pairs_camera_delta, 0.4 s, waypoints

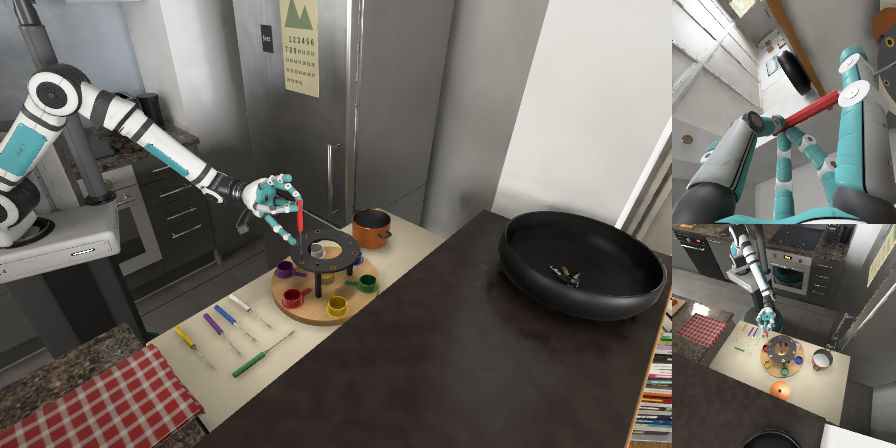R -103 -48 937, 91 22 -35, 41 -50 76, 6, tips 0 -11 146, 94 -30 144, 5 10 144, -6 9 146, -89 -29 145. Base. Camera 809, 0 -83 -55

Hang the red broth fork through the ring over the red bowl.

position x=-1 y=+6 z=+4 grip=-4 thumb thumb_x=-1 thumb_y=+19 thumb_z=-12 index index_x=+1 index_y=+0 index_z=-1 middle middle_x=-12 middle_y=-19 middle_z=-18 ring ring_x=+9 ring_y=-16 ring_z=-11 little little_x=+0 little_y=+0 little_z=+0 | base forward=+0 left=+0 turn_left=+0.0
